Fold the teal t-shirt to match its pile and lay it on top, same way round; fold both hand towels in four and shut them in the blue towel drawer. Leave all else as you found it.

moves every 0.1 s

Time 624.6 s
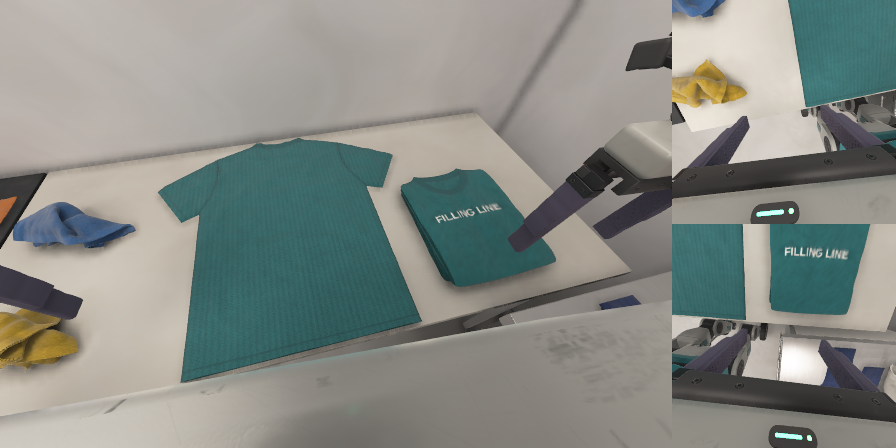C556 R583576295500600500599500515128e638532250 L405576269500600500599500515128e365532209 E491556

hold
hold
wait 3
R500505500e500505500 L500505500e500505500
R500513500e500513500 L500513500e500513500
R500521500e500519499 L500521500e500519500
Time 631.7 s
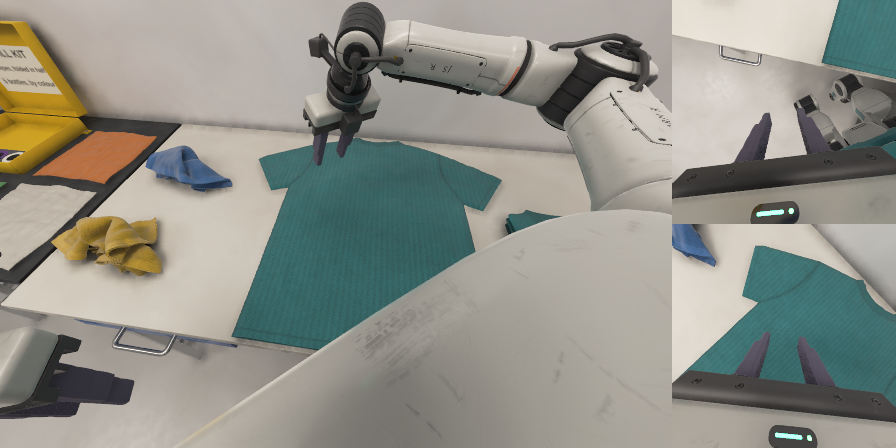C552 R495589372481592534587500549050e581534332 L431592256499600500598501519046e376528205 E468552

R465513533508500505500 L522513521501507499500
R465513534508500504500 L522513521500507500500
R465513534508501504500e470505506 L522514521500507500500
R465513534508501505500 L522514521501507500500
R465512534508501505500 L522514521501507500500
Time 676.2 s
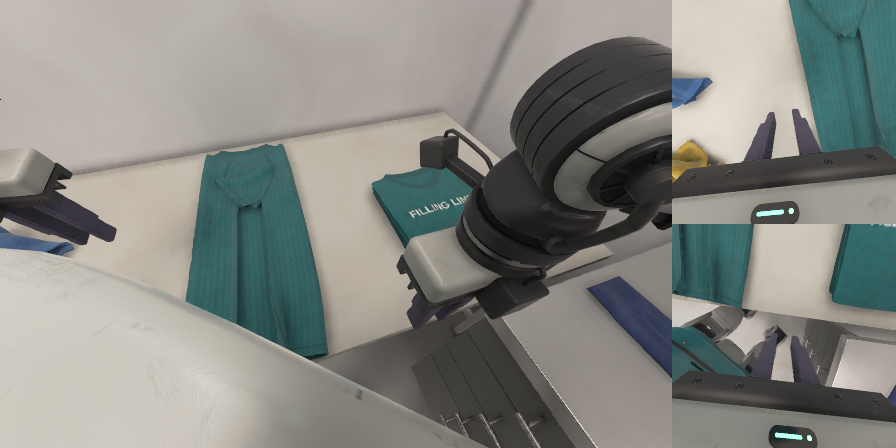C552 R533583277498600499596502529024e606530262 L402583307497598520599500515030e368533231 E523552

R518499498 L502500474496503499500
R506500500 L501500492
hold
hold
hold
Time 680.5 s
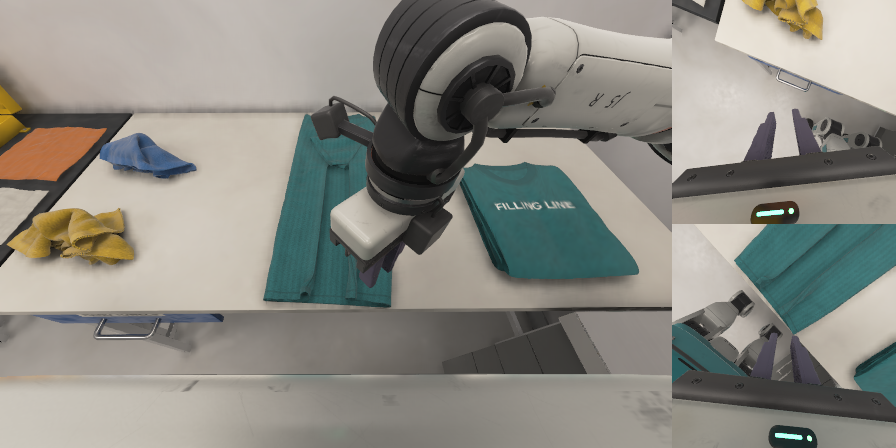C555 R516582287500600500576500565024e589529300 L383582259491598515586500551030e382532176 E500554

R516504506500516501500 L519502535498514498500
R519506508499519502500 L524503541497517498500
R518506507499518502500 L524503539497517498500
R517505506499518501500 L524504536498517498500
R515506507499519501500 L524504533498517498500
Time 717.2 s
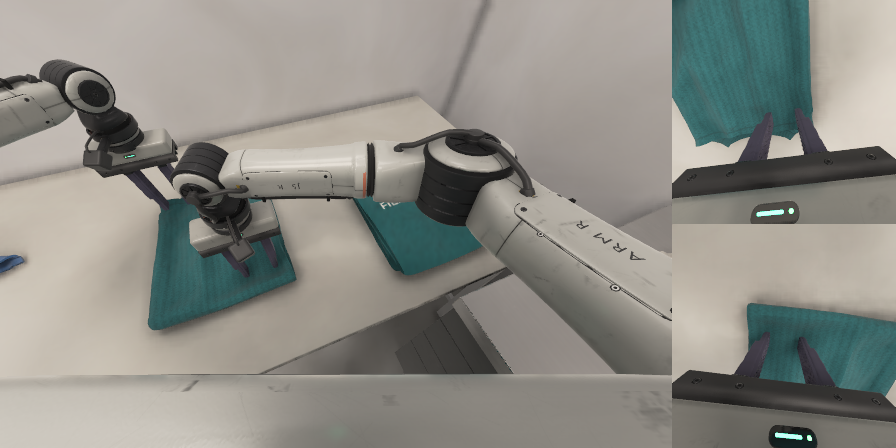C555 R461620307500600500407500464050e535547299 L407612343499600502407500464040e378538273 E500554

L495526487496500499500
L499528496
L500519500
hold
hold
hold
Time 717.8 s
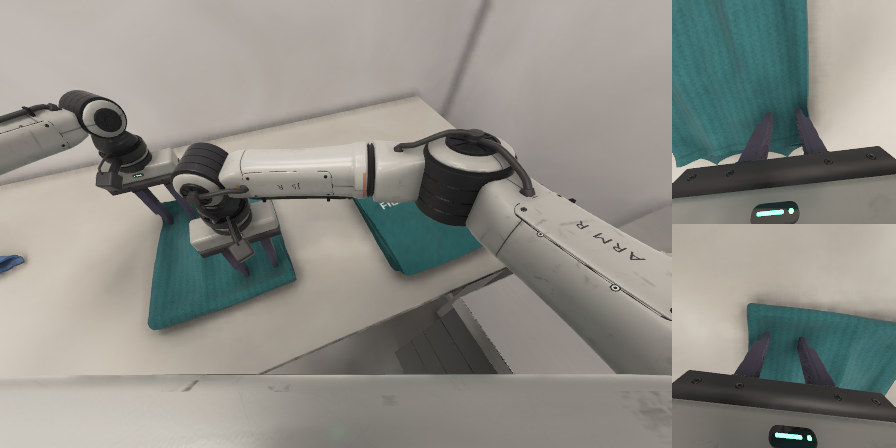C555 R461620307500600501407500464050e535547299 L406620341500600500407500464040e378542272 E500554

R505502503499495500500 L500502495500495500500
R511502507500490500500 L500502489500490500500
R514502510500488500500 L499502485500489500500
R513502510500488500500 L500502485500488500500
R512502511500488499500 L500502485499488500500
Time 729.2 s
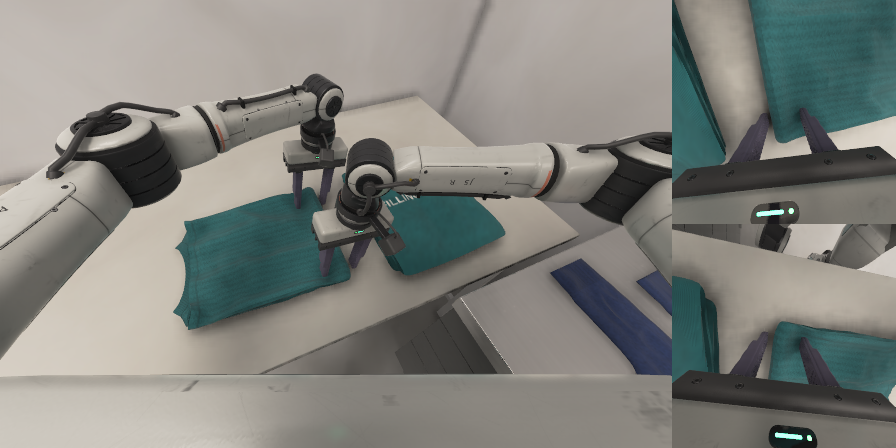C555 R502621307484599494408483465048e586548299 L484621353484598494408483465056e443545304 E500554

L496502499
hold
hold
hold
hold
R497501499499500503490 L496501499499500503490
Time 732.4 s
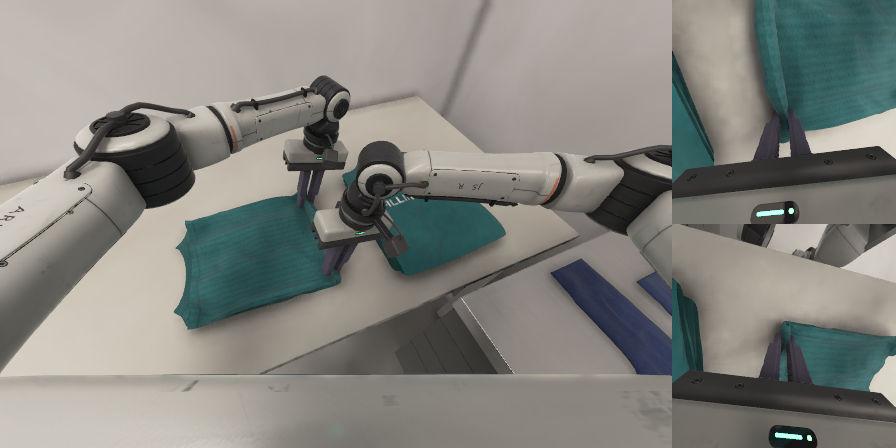C555 R498621306474596491411472465010e590551298 L481621352474596490410473465014e448545304 E500554

R501503500500500499495 L500502500500500500493
R501503500500500499495
R501503500500500499495
R501503501499500499495 L499503501500500500495
L499503501500500500495
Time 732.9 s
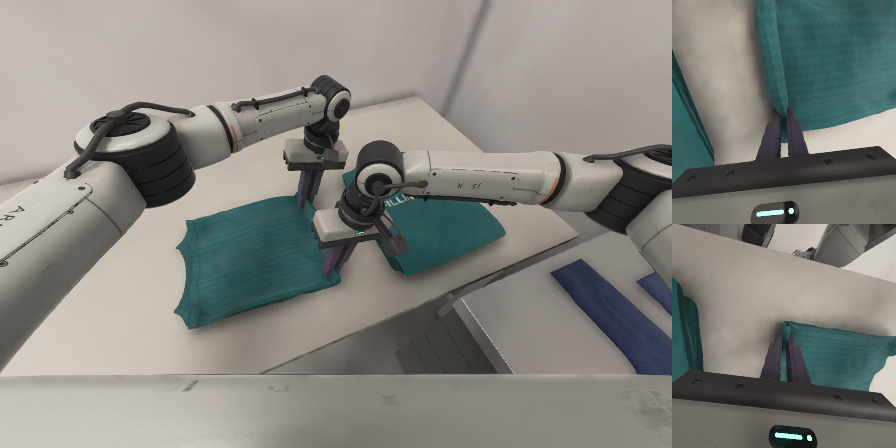C555 R498621306474596490410472465009e589551298 L481620352474596490410472465010e448545304 E500554

L499503501500500500495
hold
hold
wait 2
R500490499501500497500 L498491500501500497500
R499477499502500494500 L497478500502500494500e473486503
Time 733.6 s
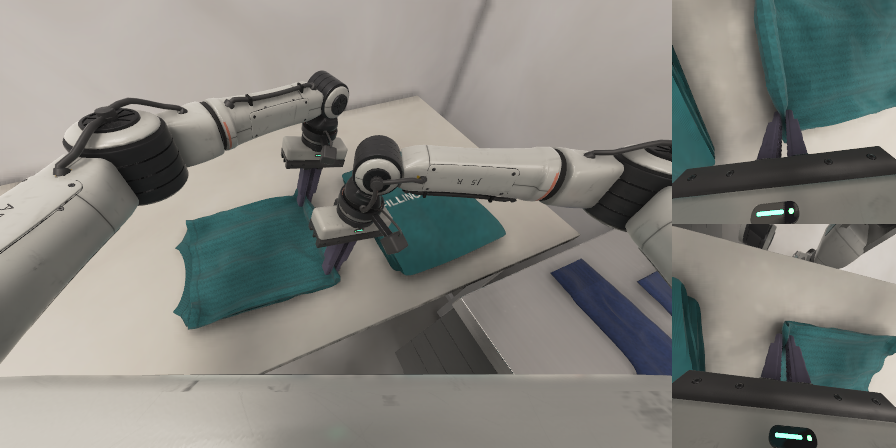C555 R498617306476597491410474465007e588550298 L480617351476597491410475465008e446544304 E500554

R497470499503500493500 L496471499502500493500e469482501
R496469498503500493500 L496469498502500493500
R496469498502500493500 L496469498502500493500
R495469498502500493500 L495470498502500493500
R494470498503500493500 L494470498502500493500
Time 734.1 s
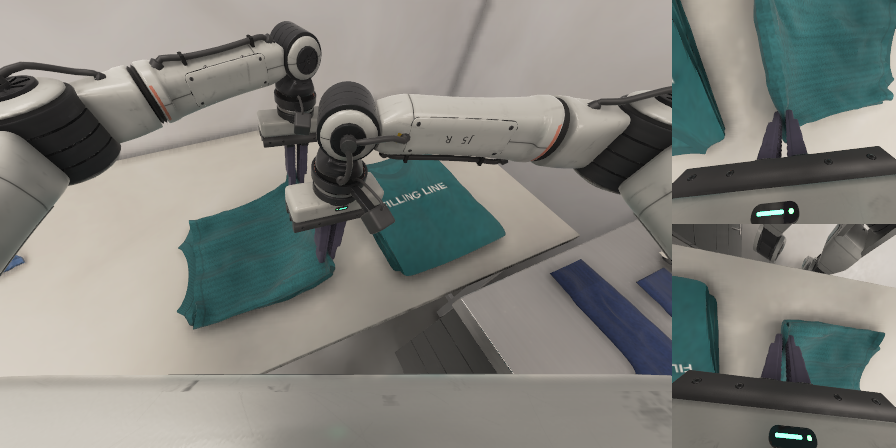C555 R496601305489599496407488464007e579539302 L478601350489599496407489464008e430536304 E500554

R494470497503500493500 L494470497503500493500
R493470497503500493500 L494470497502500493500
R493470497502500492500 L493470497502500493500e478487494
R494470498502500492500 L493470498502500493500
R494470498503500493500 L494470498503500493500
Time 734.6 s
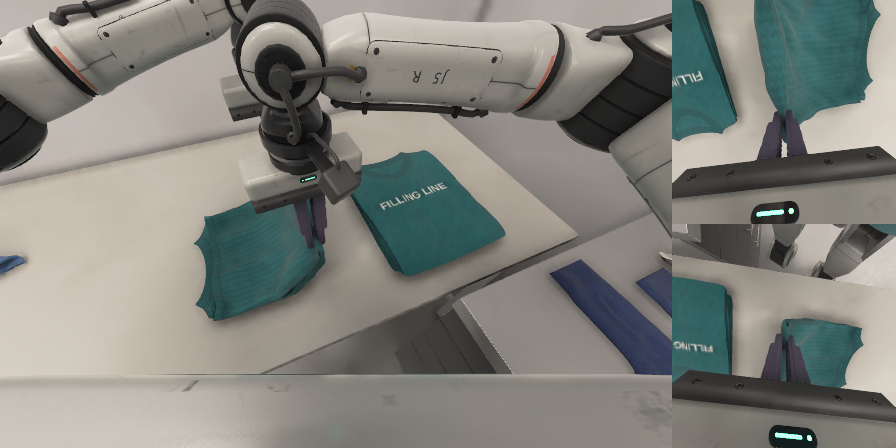C555 R492585303503600501407503464007e566526304 L474585349503600501407503464008e417530301 E500554

R495470499503500493500e479472496 L495471499503500493500
R496470500503500493500e480462492 L496470500502500493500
R497469501503500493500e481457488 L496469501502500493500
R497468501503500493500e481460486 L497468501503500493500
R497468501503500493500e481462483 L497468501503500493500
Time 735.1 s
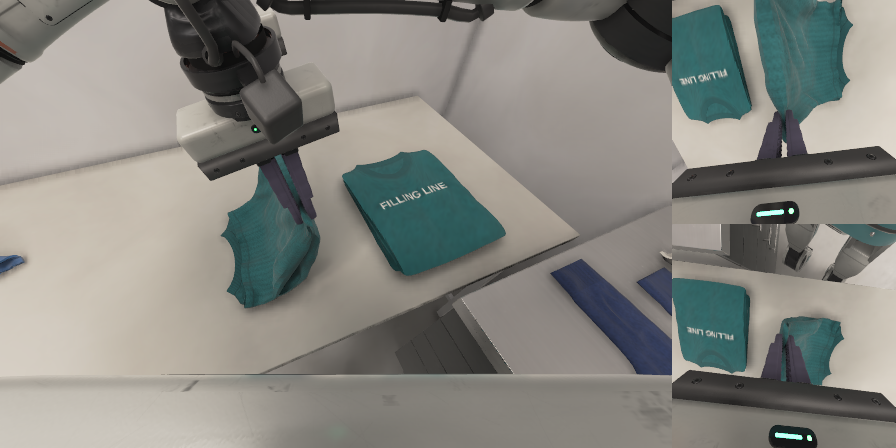C555 R490567303516599506408517464007e555506299 L472567349516598507408517465008e409525297 E500554

R497468501503500493500e481462480 L497468501502500493500
R498468500503500493500e481463477 L498468501502500493500
R500469501503500493500e482466475 L500469501503499493500
R502470503503498492500e484469474 L501470502503498492500
R505470504503496492500e487475477 L502470503503496492500
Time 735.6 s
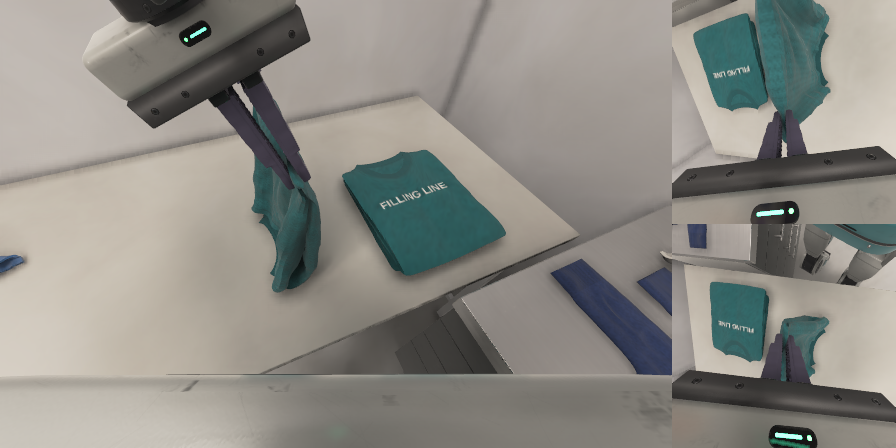C555 R490550304529595512412532464007e546487287 L472550350529595512412532464008e405520295 E500554

R508471508504494492500e491478478 L502471505504494493500
R512472511504494492500e494478476 L502471507504493493500
R515471514504494493500e496480478 L503472508504493492500
R515473514503494493500e499484482 L502474509503494493500
R510484509502496495500e499491489 L502484506502496495500
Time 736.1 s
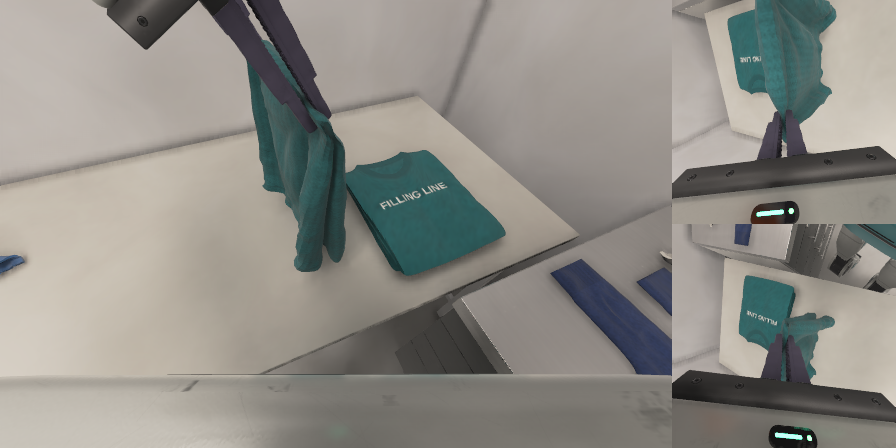C555 R497536311539589522421545457007e543476276 L473535354539589521422545457008e404516293 E500554

Re499497496 L501495502501499498500
R500500501
hold
hold
hold
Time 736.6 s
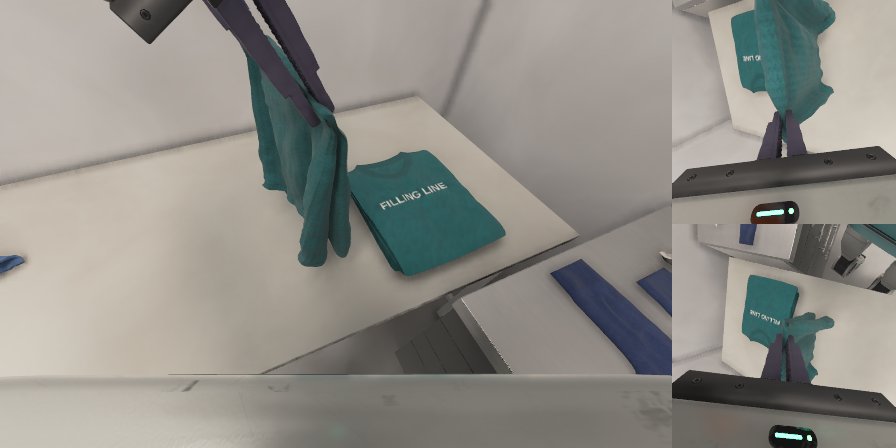C555 R497535311540589522422546457007e542476275 L473535354540589522422546457008e403516293 E500554

hold
hold
hold
hold
hold
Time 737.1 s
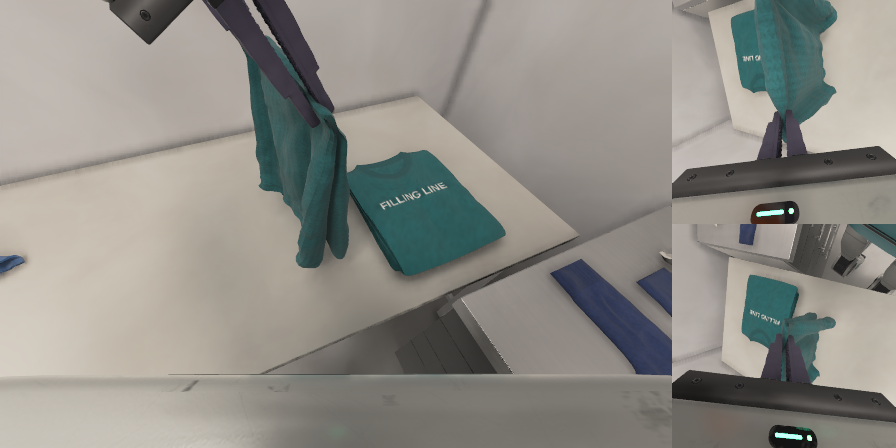C555 R497535311540589522422546457007e542476275 L473535354540589522422546457008e403516293 E500554

hold
hold
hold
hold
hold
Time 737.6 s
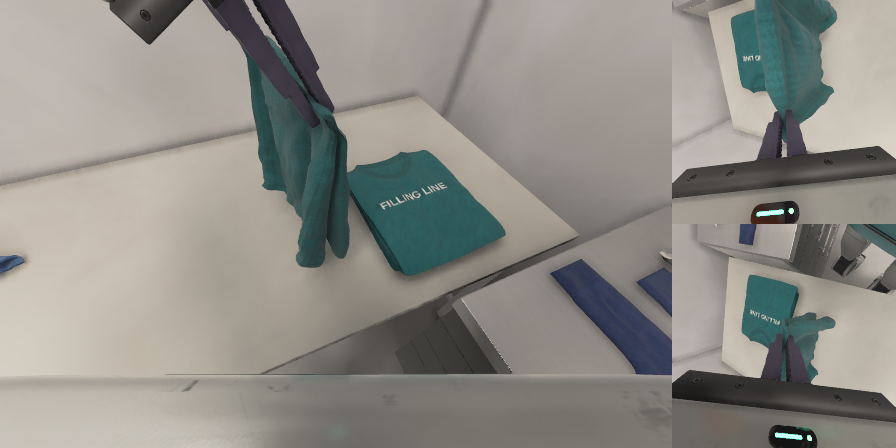C555 R497535311540589522422546457007e542476275 L473535354540589522422546457008e403516293 E500554

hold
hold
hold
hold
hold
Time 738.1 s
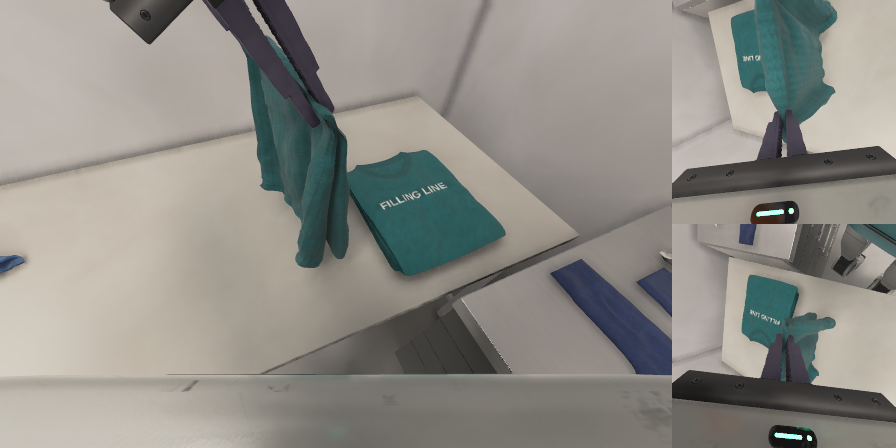C555 R497535311540589522422546457007e542476275 L473535354540589522422546457008e403516293 E500554

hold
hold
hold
R505493513501493498500 L495493507502493498500
R509486526502486497500 L489486513504486496500
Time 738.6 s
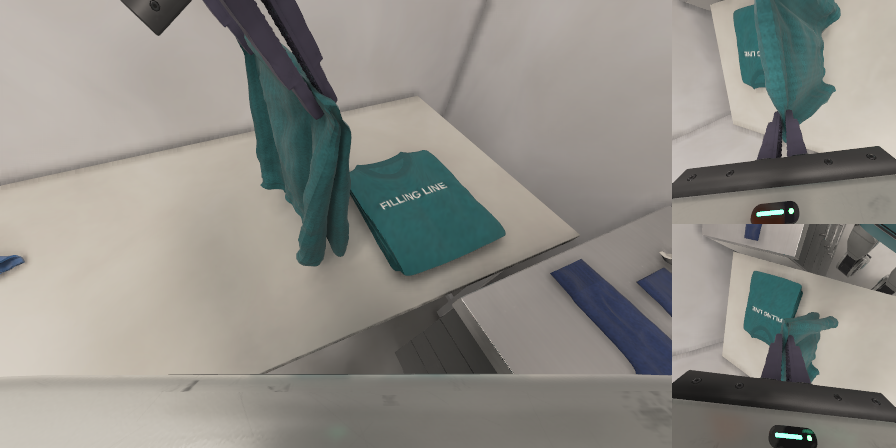C555 R498533315540588526426547452007e543476275 L472533356540588526426548452008e403516292 E500554

R510484531503484497500 L487484515505484495500
R509486531503484497500 L487486515504484495500
R509488532503484496500 L489488514504484494500
R509490533504484496500 L490490513505484495500e490497492
R508492532504484497500 L491492512505484496500
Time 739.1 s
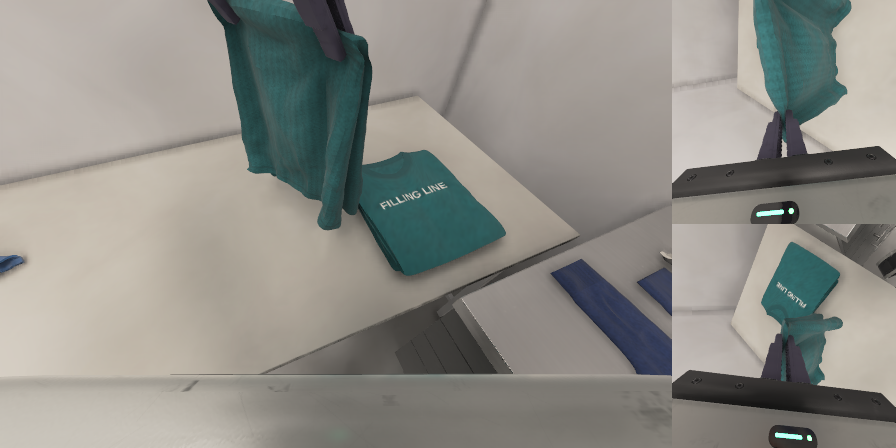C555 R503527332535584542446554435007e549476277 L465527363537581545448558438008e398514289 E500554

R508494532505483497500 L492493511505484496500
R508495533505483497500 L493494511505484497500
R507495534505484497500e517500503 L493495510505484497500
R506496534505484497500 L494496509505484497500
R505497531505485498500 L495498508505485497500
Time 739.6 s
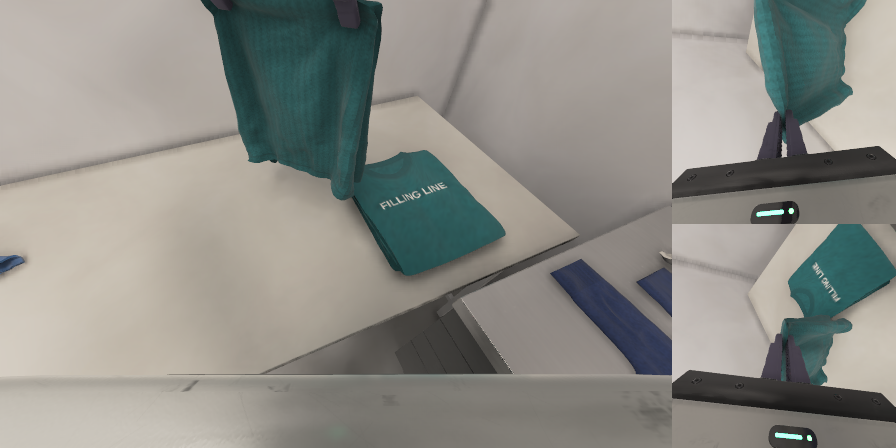C555 R507524350524578558471562428007e558477279 L462524369525574562472567431008e396514287 E500554

R503499519504490499500 L498498505503490498500
R502499507
hold
hold
hold
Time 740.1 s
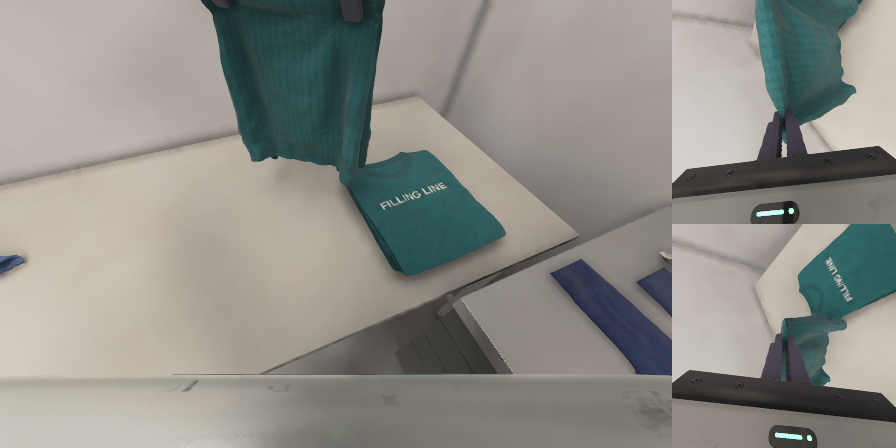C555 R508524354520576561475565428007e562477280 L461524370522573564477568431008e396514287 E500554

L500500500
hold
hold
hold
B500500496
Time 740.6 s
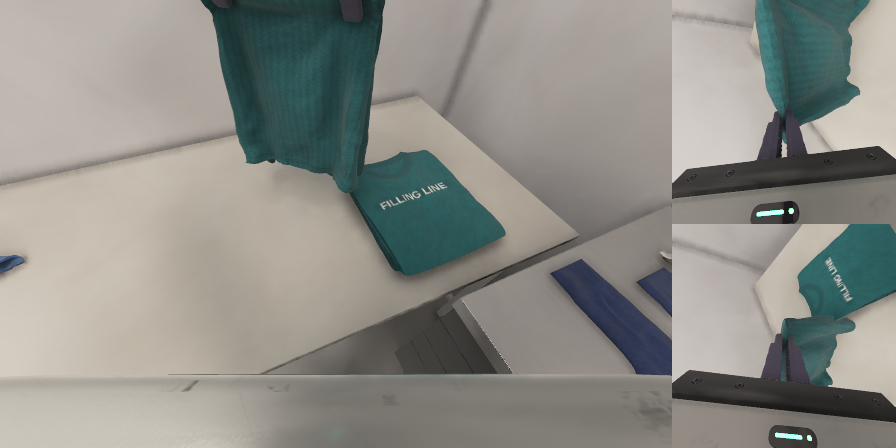C555 R508524354521576561475564428007e562477280 L461524370523573564477568431008e396514287 E500554

B500500482
L501500500 B500500465
R502500500 B500500451
B500500446
R501499500 L501500500 B500500451
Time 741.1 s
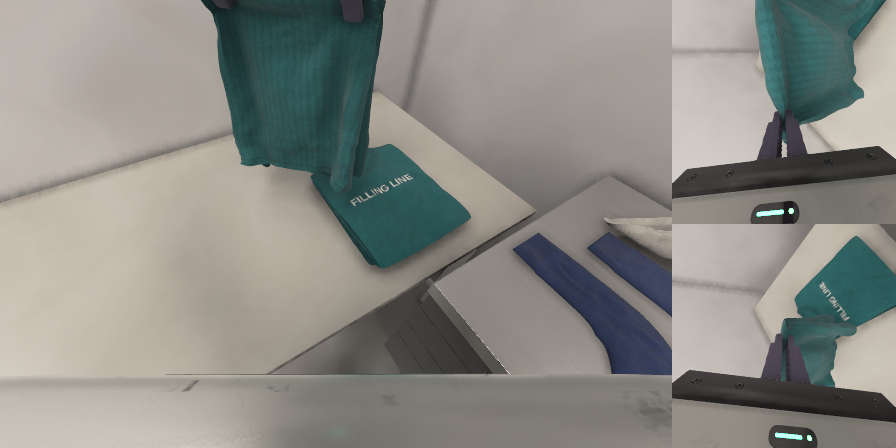C555 R508524354520577561475564428007e561477281 L462524370523573564476568431008e394514285 E500554

B500500464
L499499500 B500500483
R498500499 L497499499
hold
hold
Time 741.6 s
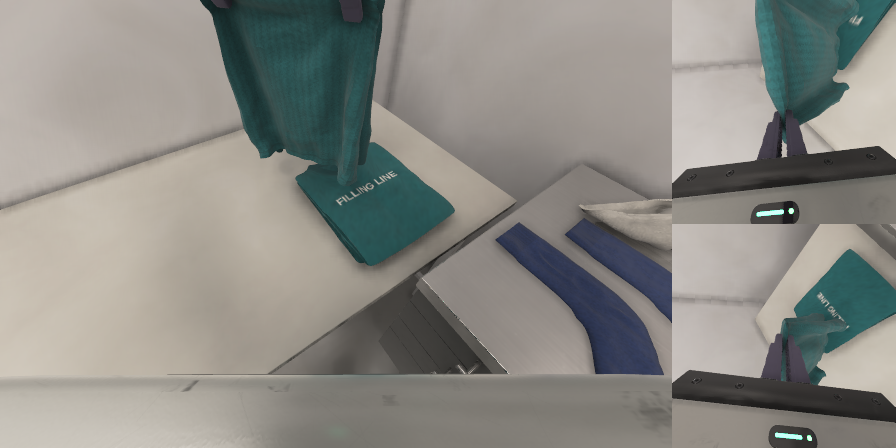C555 R508524354521576561475564428007e562477280 L461524370522573564477568431008e396514287 E500554

hold
hold
hold
hold
hold
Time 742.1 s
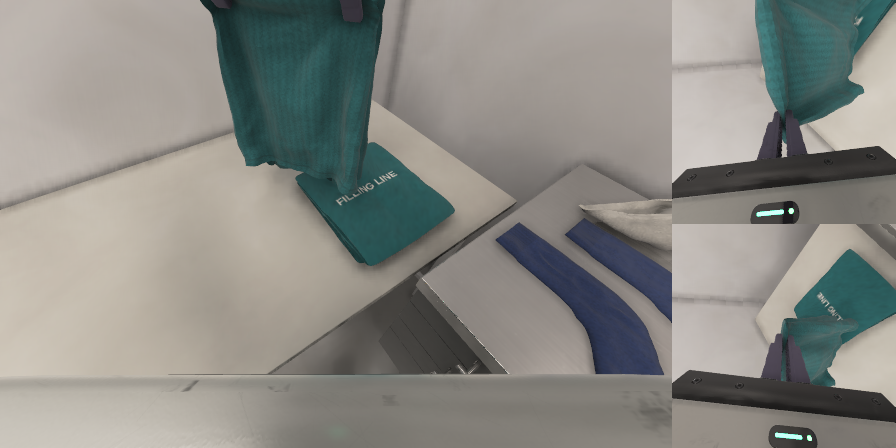C555 R508524354521576561475564428007e562477280 L461524370522573564477568431008e395514287 E500554

hold
hold
hold
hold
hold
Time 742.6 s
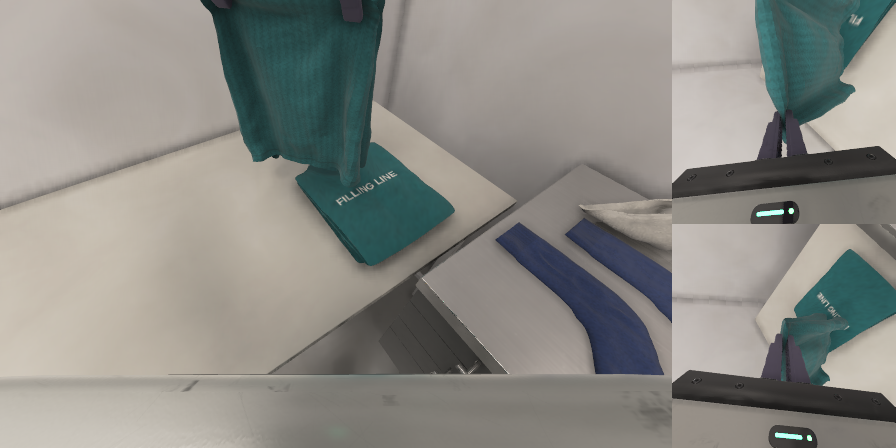C555 R508524354521576561475564428007e562477280 L461524370522573564477568431008e396514287 E500554

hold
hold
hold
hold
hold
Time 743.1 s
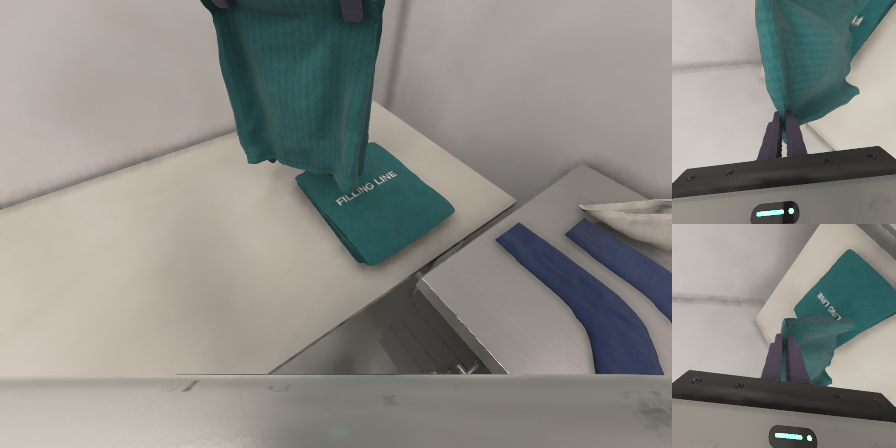C555 R508524354521576561475564428007e562477280 L461524370522573564477568431008e396514287 E500554

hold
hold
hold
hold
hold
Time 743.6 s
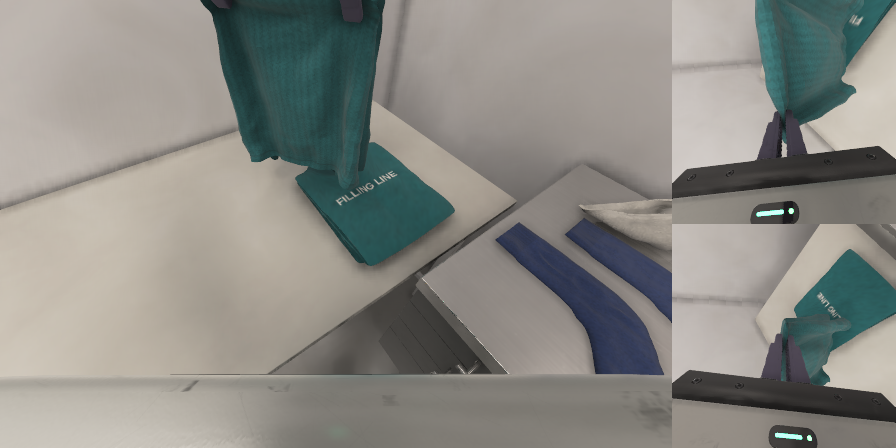C555 R508524354521576561475564428007e562477280 L461524370522573564477568431008e396514287 E500554

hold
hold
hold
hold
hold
R503500513503496500500 L501500505502496499500
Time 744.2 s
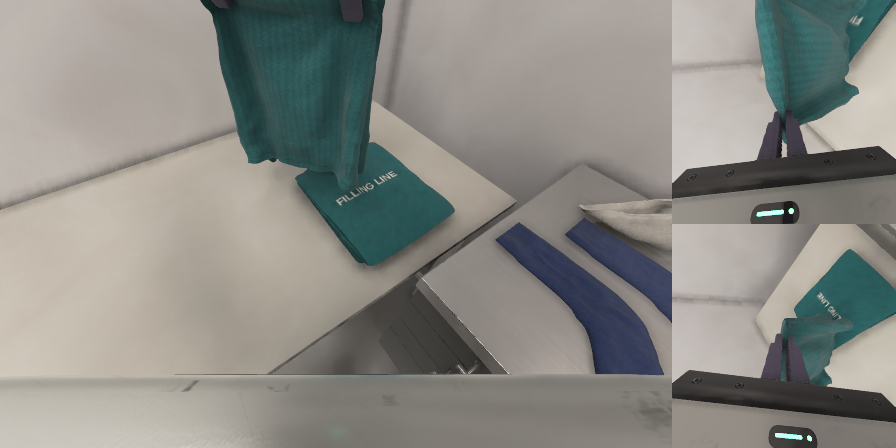C555 R508524354521576561475564428007e562477280 L461524370522573564477568431008e396514287 E500554

R506500527505491500500 L502500511504492499500
R508501533506489500500 L504501514505491499500
R508500532507489500500 L505500513505491499500
R506499529507489499500 L504500512505491499500
R506500529507489499500 L504500511505490499500
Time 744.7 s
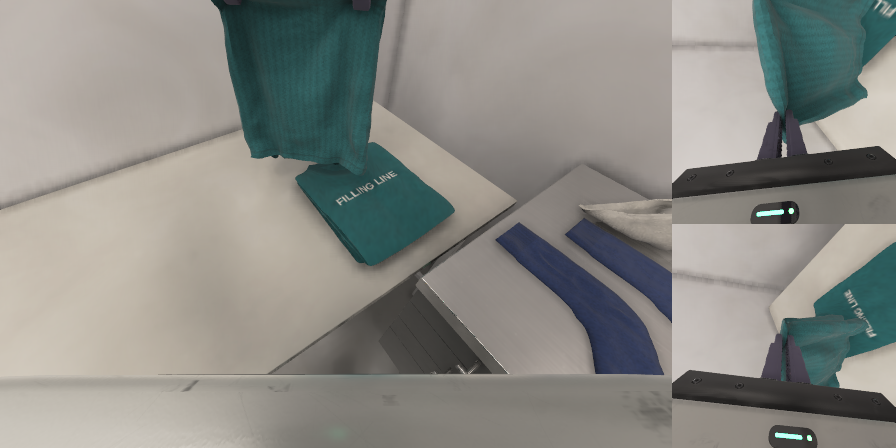C555 R511524369509569571489572431007e571482284 L463524376513567573489574434008e399513289 E500554

R506501529507489500500 L505501511505490498500
R506501529506490500500 L506501511505491498500
R505500528506490500500 L506501510505491499500
R505500527507489499500 L505500510505491499500
R505501526507489499500 L507500509505491499500
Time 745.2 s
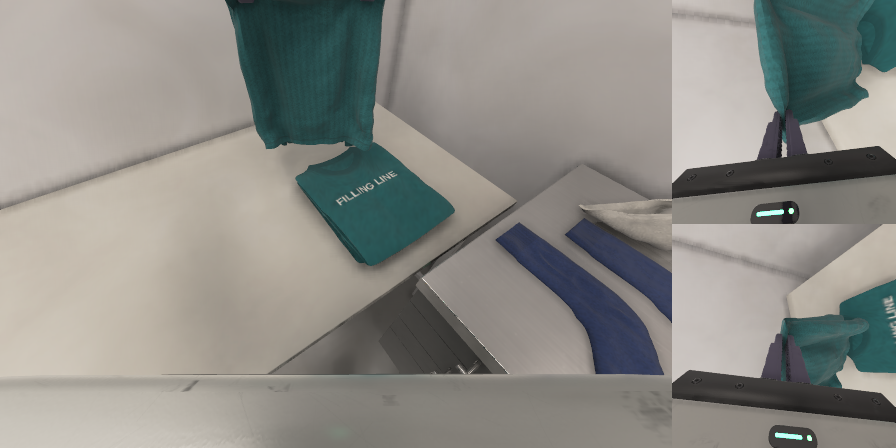C555 R515525385494561579503580439007e579488287 L466525382501560580502580440008e406513293 E500554

R504501526507489500500 L507501508505490499500
R504501526506489500500 L506501508505490499500
R503501525506489501500e510513505 L507502507505491499500
R503501524506489501500 L508502506504491499500
R503501523506489502500 L508502506504490500500
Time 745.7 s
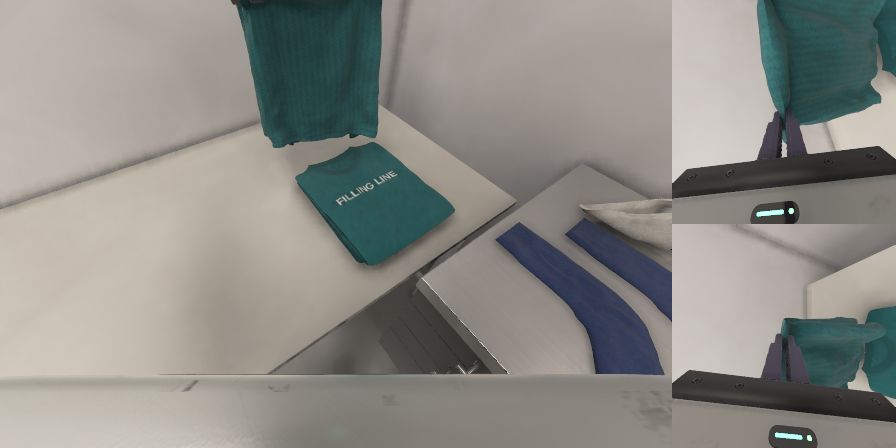C555 R517526399477552583514586450007e585496290 L470526386487553584514584448008e415512297 E500554

R503502523505489503500 L509501506503490500500
R503502523505489502500 L510502506503491500500
R503502522506489502500 L510502505503491500500
R502502521506489502500 L510502505503491500500
R502502521506489502500 L511502505503490501500
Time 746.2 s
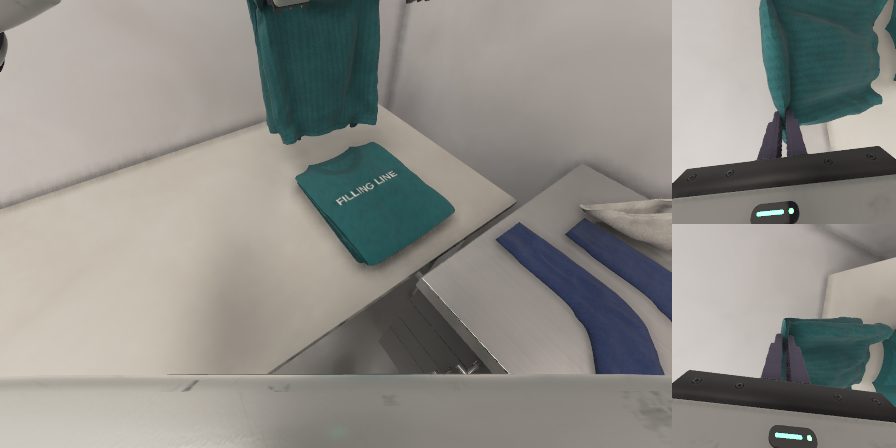C555 R518527411458543580519590462007e588508295 L475527389472549583522587456008e429512301 E500554

R501502519506490502500 L511503503503491501500e527497502
R501502512504494501500 L507502501503495500500
hold
hold
L500500500500500500500
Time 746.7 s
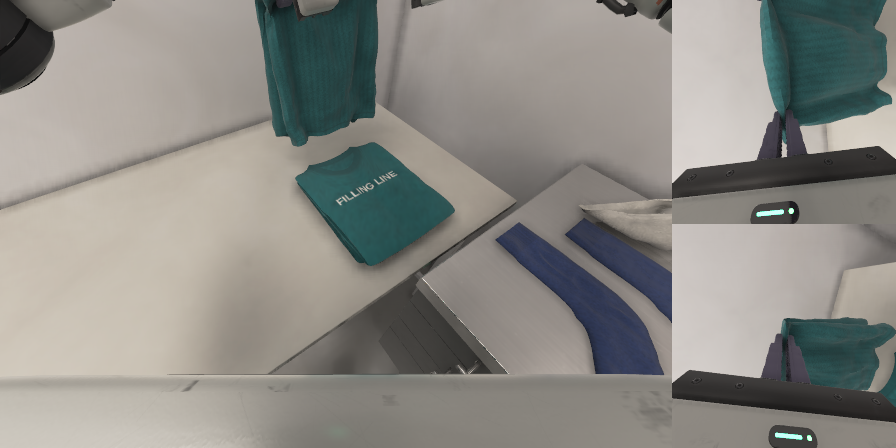C555 R519528417450538578520593468007e587516298 L478528390465546582525589461008e437511301 E500554

hold
hold
L499499500
hold
hold
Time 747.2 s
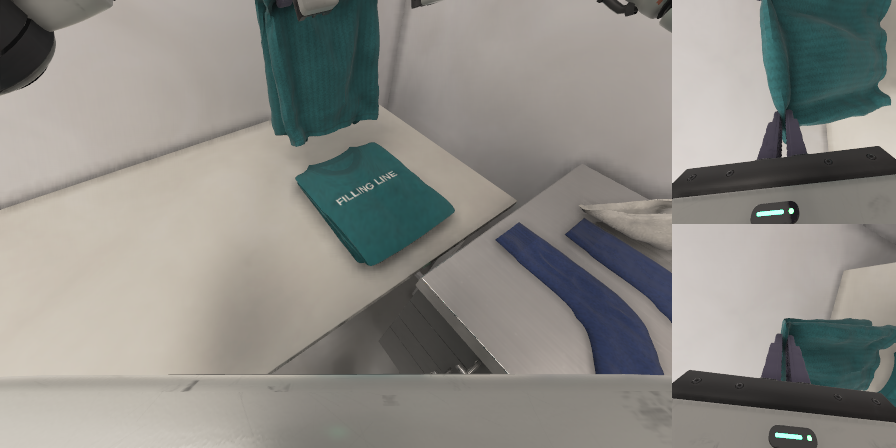C555 R519528416450538578520593468007e587515298 L478528390465546581525588461008e437511301 E500554

hold
hold
hold
hold
hold
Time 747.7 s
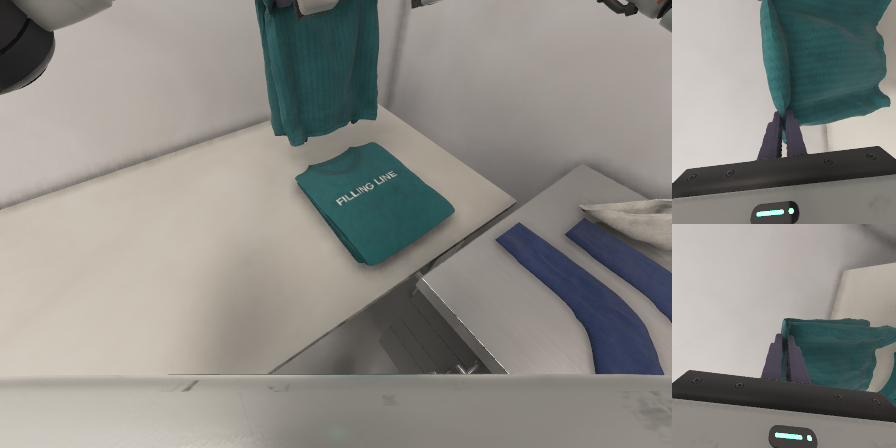C555 R519528416450538578520593468007e587515298 L478528390465546581525588461008e437511301 E500554

hold
hold
hold
hold
hold
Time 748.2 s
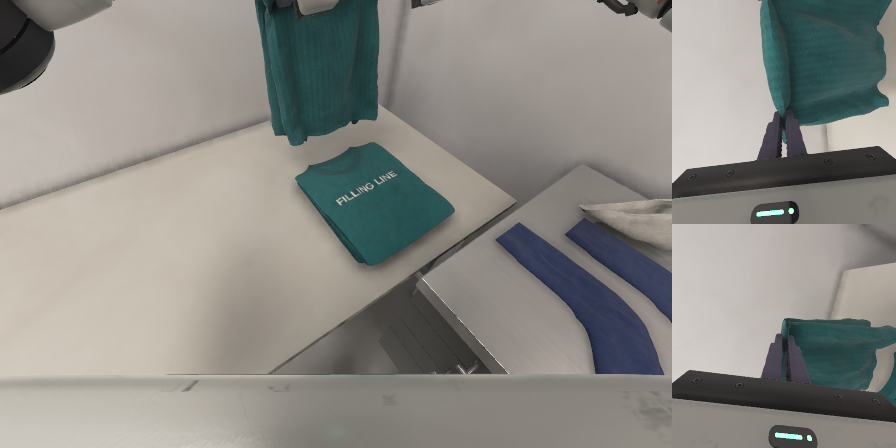C555 R519528416450538578520593468007e587515298 L478528390465546581525588461008e437511301 E500554

hold
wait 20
R500513500499500499500 L500513500499500499500
R500527500497500498500 L500527500498500499500
R500532500496500498500 L500531499497500498500
R501527497496500497500 L502527497497500498500
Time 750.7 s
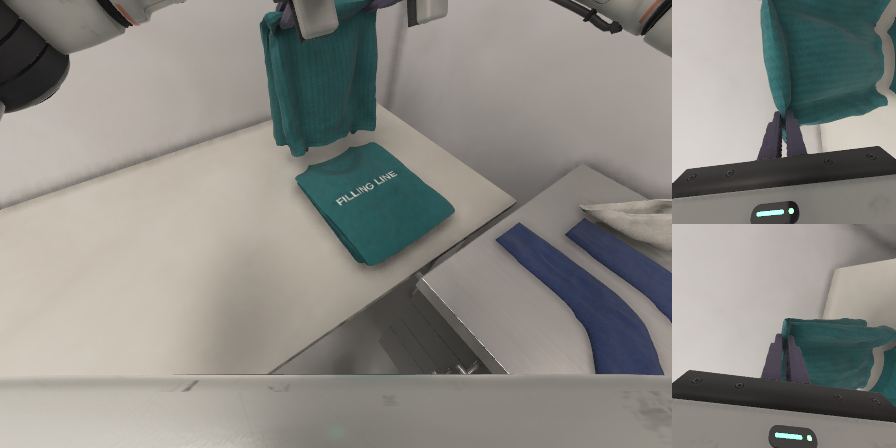C555 R519537416451542577522591465007e587518299 L478537390466549580527587458008e435516302 E500554

R506524489494500496500 L506524490496500497500
R511523482492500495500 L511523483495500496500
R514520479492499494500 L513520479494499496500
R514518478491500494500 L515519478493499496500
R514516477491500494500 L515516478493500496500e505503501
